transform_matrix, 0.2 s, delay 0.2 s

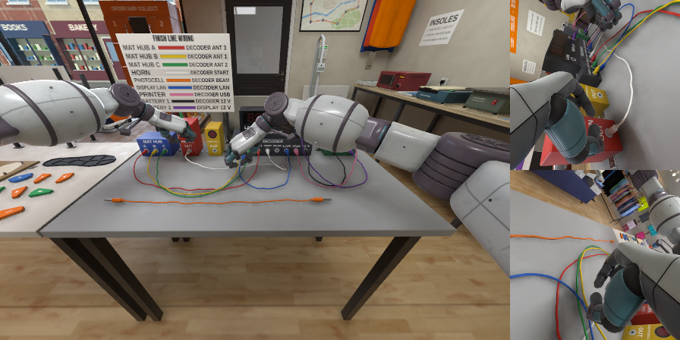R 827 64 56, 27 27 -92, -54 83 9, 2, tips 24 42 133, 27 75 135, 9 54 93. L 962 313 93, 52 1 -85, -12 99 -7, 6, tips 24 -39 133, 26 -77 135, 8 -54 93. Base. Head 0 33. Camera 267 0 397, 84 0 -55, 0 -100 0
right matrix: -0.794 -0.545 0.268 0.827 -0.480 0.834 0.271 0.064 -0.372 0.086 -0.924 0.056; gripper: 0.002; thumb: 0.024 0.042 0.133; index: 0.027 0.075 0.135; middle: 0.009 0.054 0.093
left matrix: -0.844 -0.123 0.521 0.962 -0.141 0.990 0.005 0.313 -0.517 -0.069 -0.853 0.093; gripper: 0.006; thumb: 0.024 -0.039 0.133; index: 0.026 -0.077 0.135; middle: 0.008 -0.054 0.093
base: 0.000 0.000 0.000
head: 0.000 0.577

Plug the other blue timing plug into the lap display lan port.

right matrix: -0.801 -0.526 0.287 0.813 -0.456 0.846 0.276 0.060 -0.388 0.090 -0.917 0.036; thumb: 0.024 0.043 0.133
left matrix: -0.845 -0.123 0.521 0.963 -0.142 0.990 0.005 0.313 -0.516 -0.069 -0.854 0.093
